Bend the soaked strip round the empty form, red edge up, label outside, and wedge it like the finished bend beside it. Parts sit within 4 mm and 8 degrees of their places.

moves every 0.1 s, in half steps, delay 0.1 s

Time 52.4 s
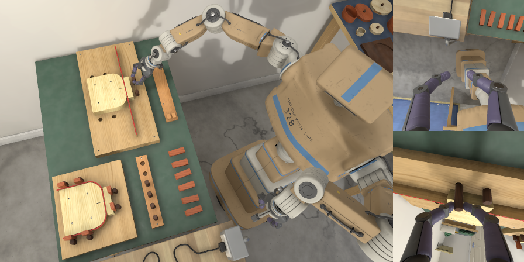C567 R439809444441580496531518407013t500486645i500515646e528726463 L568747282500600500455500589032t500524646i500476647e616675258

R503500503493502498500
R501500507485500495500
R501500510482500494500
R501500510482500494500
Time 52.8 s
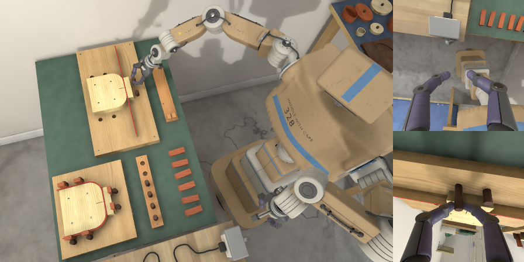C567 R439809445442581492531512406013t500486645i500515646e528727463 L568747282500600500455500589032t500524646i500476647e616675258

R501500510482500494500
R501500510483500496500
R501502504490500498500
R504506502
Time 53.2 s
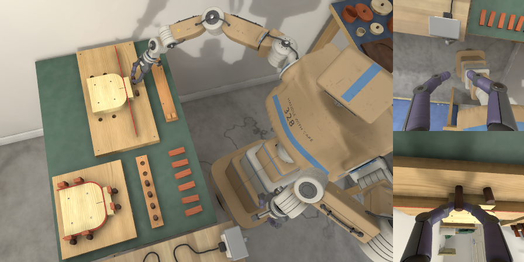C567 R438810447445582481531499405013t500486645i500515646e528729463 L568747282500600500455500589032t500524646i500476647e617675258

R504508499
R504508499
R503506497
R504506499
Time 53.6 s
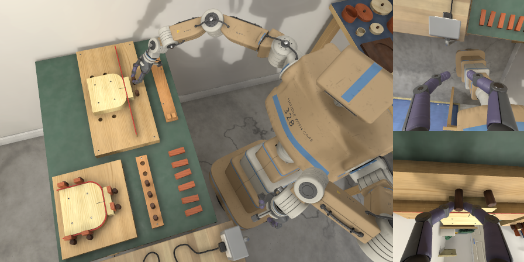C567 R438813447446582480531497405013t500486645i500515646e528730462 L568747282500600500455500589032t500524646i500476647e617675258

R504508499
R503506500
R503504500
R504500499
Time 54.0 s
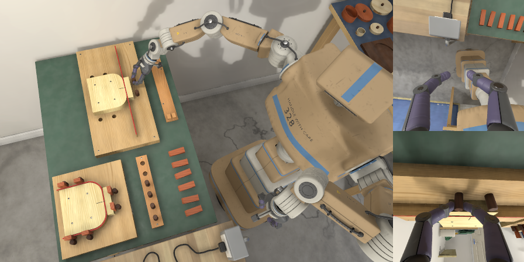C567 R438815447446582480531497405013t500486645i500515646e528732461 L568747282500600500455500589032t500524646i500476647e617675258

hold
hold
Rt500514494i500479491
Rt500505498i500492497
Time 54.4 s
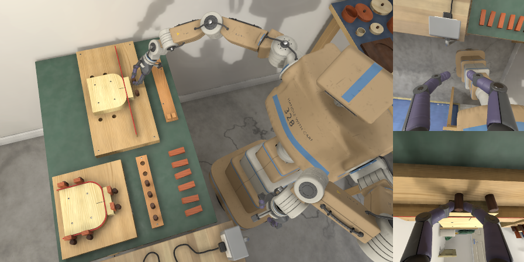C567 R438816447446582480531497405013t500486645i500515646e528732461 L568747282500600500455500589032t500524646i500476647e616675258

Rt500499500i500501500
Rt500497500i500503500
Rt500495500i500504500
Rt500491500i500507500
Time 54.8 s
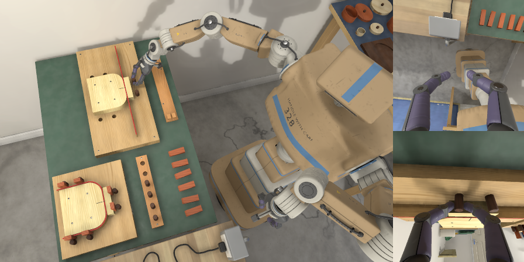C567 R438816447446582480531497405020t500482645i500518646e528732461 L567747282500600500455500589032t500524646i500476647e616675258

Rt500493500
hold
R504490499
R504470499501498502500
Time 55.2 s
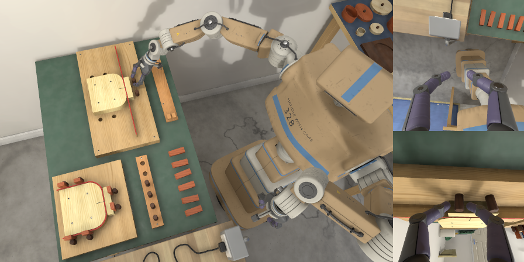C567 R438815447446582480531497405032t500475645i500524646e528732462 L568747282500600500455500589032t500524646i500476647e617675258

R506450495505492503500
R515450484515476505500e505460512
R526462469526460509500e506464513
R538476452533450514500
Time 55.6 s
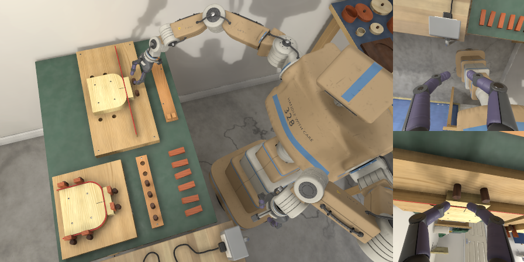C567 R440807445446582480543506410032t500475645i500524646e529726465 L568747282500600500455500589032t500524646i500476647e616675258

R548486440539444514500
R553490430540442516500
R556494428540442516500
R560496422540440513500
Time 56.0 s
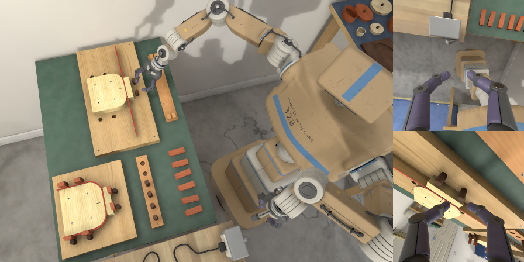C567 R451805430445581480575538446032t500475645i500524646e532721469 L568747282500600500455500589032t500524646i500476647e616675258

R561500421540440513500e493504492
R560502419541440514500e490510485
R561504421541440514500e481502474
R561502418539440514500e473488463
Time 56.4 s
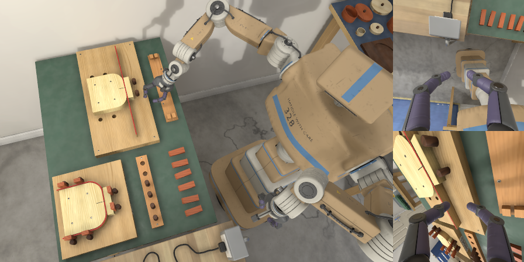C567 R462806415445581481583555491032t500475645i500524646e531722468 L568747282500600500455500589032t500524646i500476647e616675258

R561506421539442514500e468490454
R561506421541442514500e470500444
R561508421541442514500e468508438
R558506423540442513500
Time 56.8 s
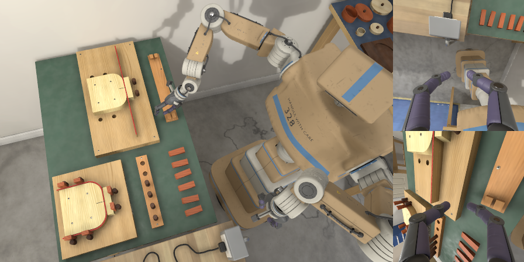C567 R476808395444581481566557549032t500475645i500524646e524721456 L568747282500600500455500589032t500524646i500476647e616675258

R560508422540442513500
R558510423540442513500
R558512426541442514500
R555514429541442514500
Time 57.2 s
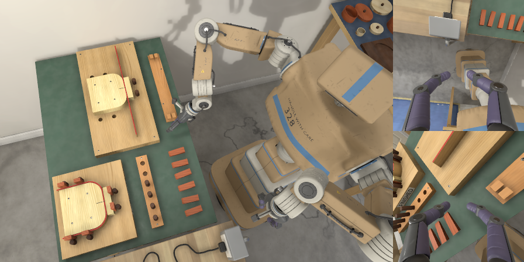C567 R487810381444581481536544583032t500475645i500524646e519721442 L568747282500600499455500589032t500524646i500476647e616675258

R552516434540442513500e494496392
R545518442537446513500e502500401
R536518453535450512500e507514425
R528520465530458511500e507528449
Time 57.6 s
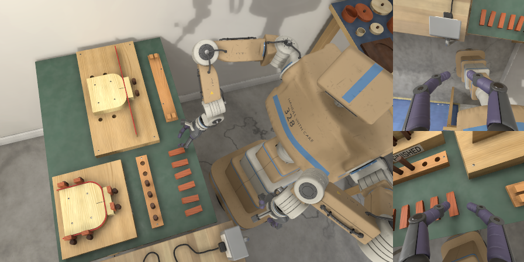C567 R498815366444581481488514598032t500475645i500524646e518722416 L568747281500600500455500589032t500524646i500476647e616675258

R519518479522470507500e507524468
R512516490515480505500e503516479
R507514496510486502500
R503506500504492502500
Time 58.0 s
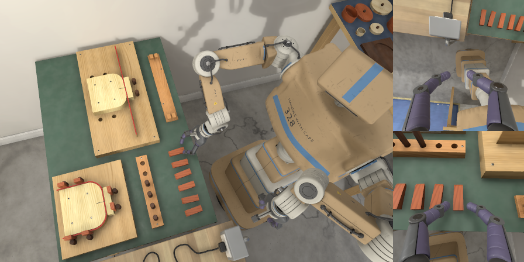C567 R500819363444581482470501595032t500475645i500524646e519725411 L568747281500600500455500589032t500524646i500476647e616675258

hold
R501496502500500500500
hold
R503496500
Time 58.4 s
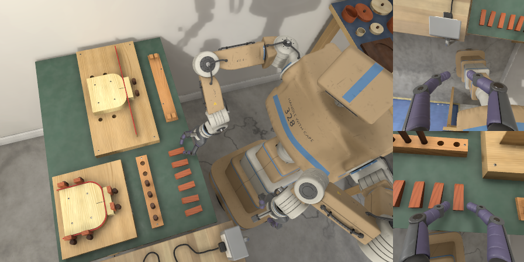C567 R500820363444581482469500595032t500475645i500524646e519726411 L568747281500600500455500589032t500524646i500476647e616675258

R503500500
R499518498
R494538500e502536506
R494538500e502540511
